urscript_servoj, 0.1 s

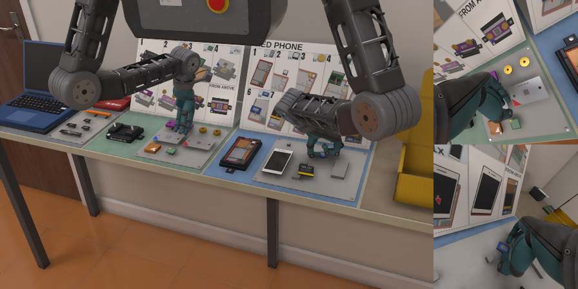R joints -30 30 -38 114 -33 -87 114, 205 -242 -2, 0 0 -100, 48 -88 0, 12, tips 17 28 106, 18 66 107, 6 43 74, -10 40 66. L joints -36 15 -19 126 -6 -94 34, 154 193 54, -64 0 -77, -75 -24 62, 15, tips 15 -32 124, 21 -62 126, 4 -62 125, -12 -63 122. Torso joints 520. Camera -881 -403 743, 77 36 -54, 38 -92 -7
servoj([-0.5237, 0.5240, -0.6678, 1.9944, -0.5807, -1.5125, 1.9951]) # right
rq_move(223) # right
set_thumb([0.017, 0.028, 0.106]) # right
set_index([0.018, 0.066, 0.107]) # right
set_middle([0.006, 0.043, 0.074]) # right
set_ring([-0.010, 0.040, 0.066]) # right
servoj([-0.6352, 0.2579, -0.3270, 2.2066, -0.1108, -1.6408, 0.6017]) # left
rq_move(215) # left
set_thumb([0.015, -0.032, 0.124]) # left
set_index([0.021, -0.062, 0.126]) # left
set_middle([0.004, -0.062, 0.125]) # left
set_ring([-0.012, -0.063, 0.122]) # left
set_torso([0.520])

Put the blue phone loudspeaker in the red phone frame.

servoj([-0.5207, 0.5192, -0.6687, 1.9770, -0.5829, -1.5006, 2.0009]) # right
rq_move(222) # right
set_thumb([0.017, 0.028, 0.107]) # right
set_index([0.017, 0.067, 0.108]) # right
set_middle([0.006, 0.043, 0.075]) # right
set_ring([-0.010, 0.040, 0.067]) # right
set_thumb([0.015, -0.031, 0.124]) # left
set_index([0.021, -0.062, 0.125]) # left
set_ring([-0.013, -0.062, 0.122]) # left
